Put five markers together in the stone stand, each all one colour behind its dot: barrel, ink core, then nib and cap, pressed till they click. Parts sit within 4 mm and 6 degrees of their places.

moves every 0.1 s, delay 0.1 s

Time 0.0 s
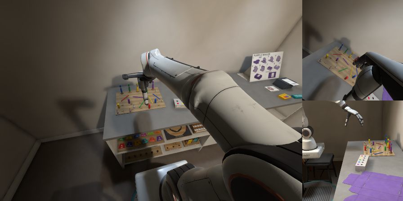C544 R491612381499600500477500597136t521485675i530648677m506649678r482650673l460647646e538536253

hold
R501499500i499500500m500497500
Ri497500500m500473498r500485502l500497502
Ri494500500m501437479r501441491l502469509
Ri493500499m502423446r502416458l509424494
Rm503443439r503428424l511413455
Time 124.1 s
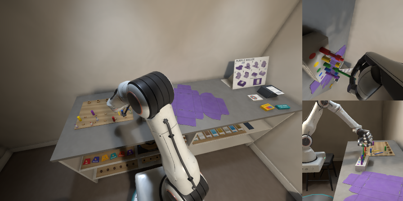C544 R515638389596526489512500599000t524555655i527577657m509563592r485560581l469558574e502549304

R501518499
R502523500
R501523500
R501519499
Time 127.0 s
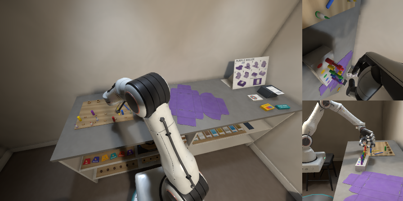C544 R504643393591536482512518598006t524547655i526587657m509562605r486557594l469556584e501551306

R477504507483500509500
R479503506483498510500
R481504506484497511500
R482504506485496511500
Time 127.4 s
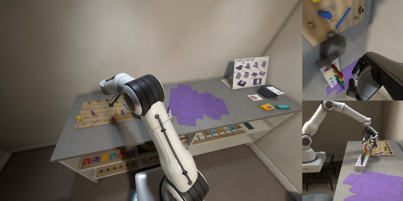C544 R494645395587542473506544590006t524547655i526587657m509562605r486557594l470556584e498556311

R482504506485495511500
R482503505485494511500
R484503505486493512500
R484503504487492512500
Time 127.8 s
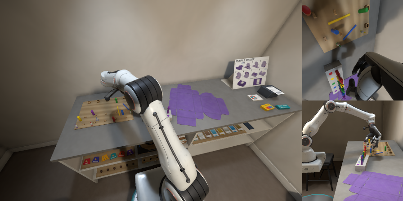C544 R485648398583548470491563577006t524547655i526587657m509562605r486557594l470556584e497559316

R484503504487492512500
R485503504488491512500
R486503504489491512500
R486502503489490513500
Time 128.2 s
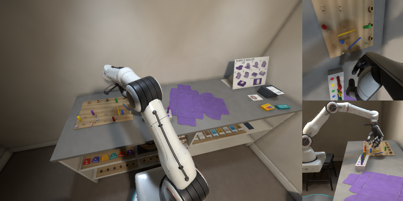C544 R477650400578556472470573561006t524547655i526587657m509562605r486557594l470556584e498562319

R485502503490489513500
R486503504491489513500
R486503503491489513500
R486503503492489513500
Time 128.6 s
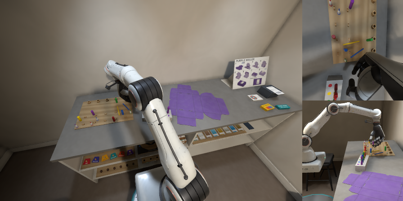C544 R470651402571566475447573543006t524547655i526587657m509562605r486557594l470556584e498564322

R486503503493488513500
R486503503493487514500
R487503503494488514500
R487502503495488514500
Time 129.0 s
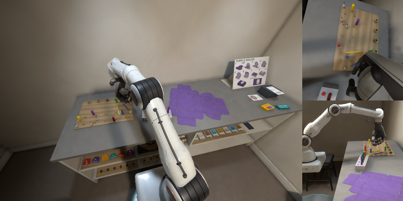C544 R462653404562576481427565523006t524547655i526587657m509562605r486557594l470556584e500566326

R486503503495488514500
R485503503496488514500
R485504503497488514500
R485503504498488515500
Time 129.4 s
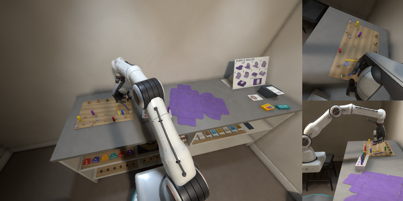C544 R454655406549586487413550504006t524547655i526587657m509562605r486557594l470556584e501569328

R485504504498488515500
R485504503499488515500
R483504504500488516500
R482505504500488516500
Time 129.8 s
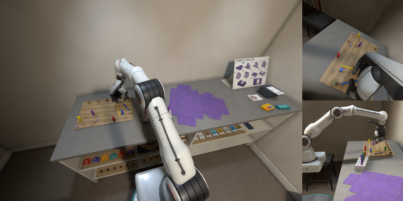C544 R446657409531595493406530486006t524547655i526587657m509562605r486557594l470556584e502571331

R481506505501488516500
R479507505502489515500
R477509506502490515500
R481513505501493512500
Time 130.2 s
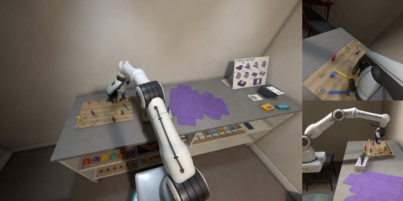C544 R435660412510600499405509469006t524547655i526587657m509562605r486557594l470556584e502576335

R487516504501495508500
R494511501501498505500
R498505499
R501499499500500501500
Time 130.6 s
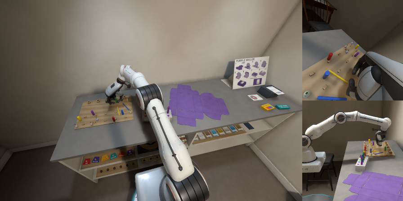C544 R429665413499600501407500463006t524547655i526587657m509562605r486557594l470556584e501582338

hold
hold
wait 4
R501506499
R501513499
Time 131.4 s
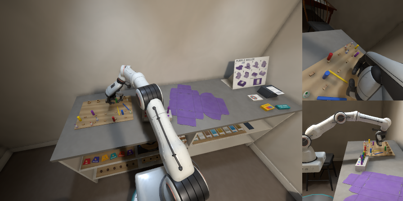C544 R429665413499600500407499463006t524547655i526587657m509562605r486557594l470556584e501582338

R501520499
R501521499500500500500
R502523499
R502521499
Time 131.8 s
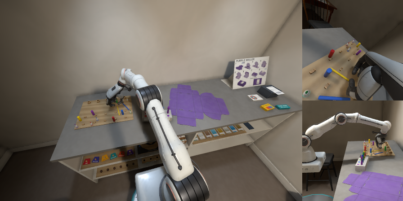C544 R429673413499600500407499463006t524547655i526587657m509562605r486557594l470556584e501584339

R501515499
R501510499
R501505499
hold
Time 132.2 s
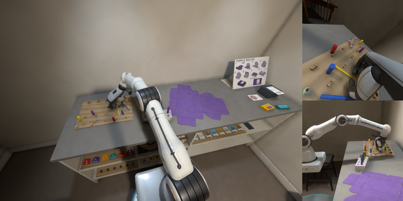C544 R429680413499600500407499463006t524547655i526587657m509562605r486557594l470556584e500587341

Ri499500500
hold
Rt500503500i500498501
R502500500t500505500i500496501
hold
R502500500t500504499i500495500
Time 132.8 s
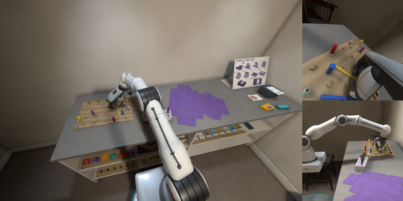C544 R429681413499600500407499463003t524550655i525585656m509562605r486557594l470556584e500587341

Rt500503500i500495501
Rt500503500
Rt500503500i500495500
Rt500504500i501495500
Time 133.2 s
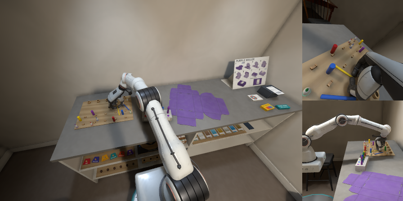C544 R429680413499600500407499463000t524554655i526580657m509562605r486557594l470556584e500587341

Rt500499500i500499500
Rt500501498i500498499m500500499r500500499l500500499
R502500499t501503498i501497498m500499495r500500496l501500496
R502496499
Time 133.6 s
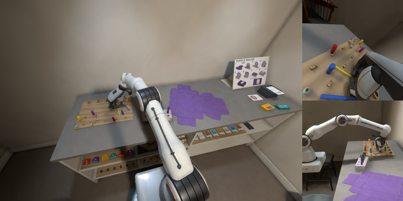C544 R429680413499600500407499463000t524554655i526578657m509562605r486557594l470556584e500587341

R501491500m500500495r500500496l501501496
R501488500i500497499m500500495r500500496l501501496
R501486499r500500496
R501478499m500500496r500501496l500501497
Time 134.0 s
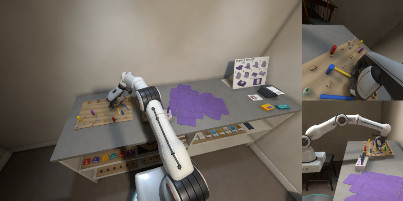C544 R429678413499600500407499463000t525555654i527578657m509562599r486557588l470557579e500586340

R501468500t500503498m500500496r500501496l500501497
R501464500
R501470499m500501497r500501497l500501498
R501482499
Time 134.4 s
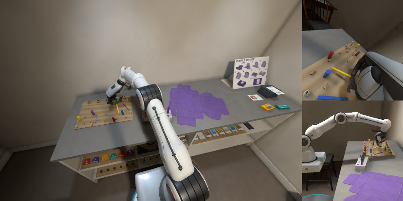C544 R429666413499600501407499463000t525555654i526578657m509562594r486558584l470558575e501582338

R501493499m500502498r499502499
hold
hold
hold
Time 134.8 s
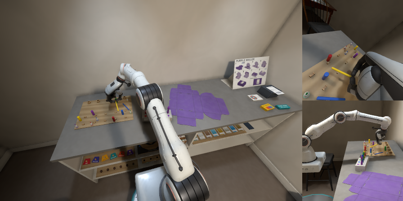C544 R429662413499600500407499463000t524555654i526578657m509564591r486559582l469559574e501581338

hold
R503489498500501497500
R507480497501503494500
R514476494501507490500
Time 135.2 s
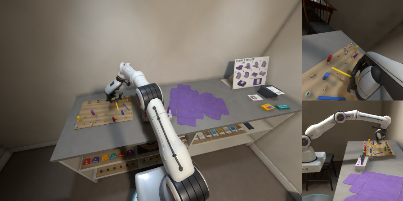C544 R430659413502600500407502464000t524555654i526578657m509564591r486559582l469559574e501581337

R520481492500510486500
R522485492500511485500
R520488493500511485500
R519489493501511484500
